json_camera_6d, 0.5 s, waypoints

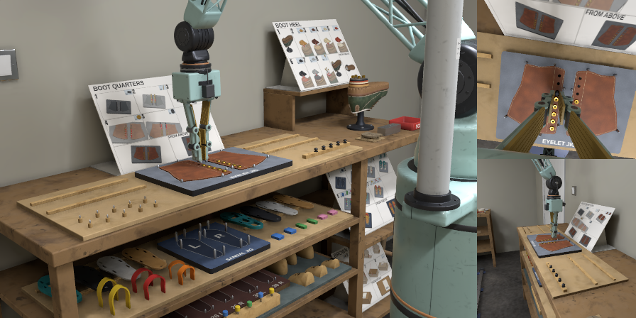R -114 -19 1657, 3 97 26, 72 -20 67, 11. Camera 477, -2 -97 -26
{"arm": {"position": [-0.114, -0.019, 1.657], "rotation": [-0.697, -0.163, 0.698, 0.716, -0.201, 0.668], "gripper": 0.011}}

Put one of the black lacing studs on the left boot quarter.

{"arm": {"position": [-0.114, -0.012, 1.660], "rotation": [-0.696, -0.169, 0.698, 0.717, -0.197, 0.668], "gripper": 0.007}}
